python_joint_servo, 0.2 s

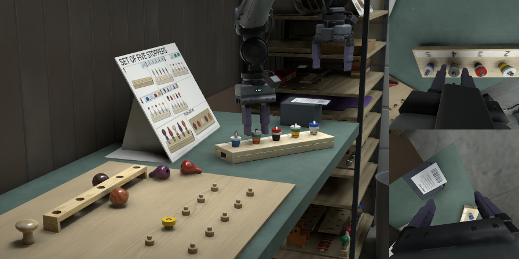R joints 105 65 -125 124 -69 -7 71, 359 -330 202, 0 0 -100, -96 26 0, 94. L joints 75 4 -110 68 -70 -4 108, 469 28 68, -7 5 -100, -74 -67 1, 38. Torso joints 686. Base. Camera -46 1482 439, 42 -88 -23, -90 -43 -1
right.servo_j([1.830, 1.139, -2.183, 2.171, -1.199, -0.117, 1.246])
right.gripper.move(0.094)
left.servo_j([1.316, 0.070, -1.913, 1.181, -1.220, -0.065, 1.879])
left.gripper.move(0.038)
torso.move(0.686)
base.move(0.000, 0.000, 0.000)

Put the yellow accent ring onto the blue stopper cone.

right.servo_j([1.829, 1.138, -2.183, 2.171, -1.198, -0.117, 1.246])
left.servo_j([1.338, 0.092, -1.894, 1.228, -1.245, -0.066, 1.898])
